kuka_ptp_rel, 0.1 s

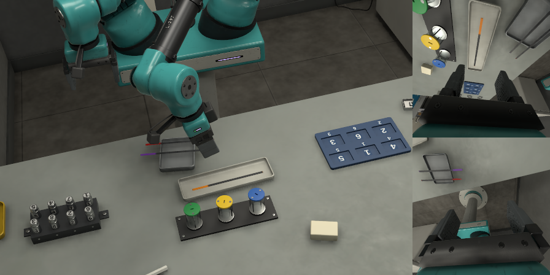R joints -13 17 109 -23 60 25, 539 -253 243, 0 0 -100, 0 -100 0, 94. L joints -29 58 68 -30 76 -42, 715 -20 142, -2 26 -97, -100 -9 0, 62. Camera 1795 -85 1186, -72 4 -69, 16 98 -10

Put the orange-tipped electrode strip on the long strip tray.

END
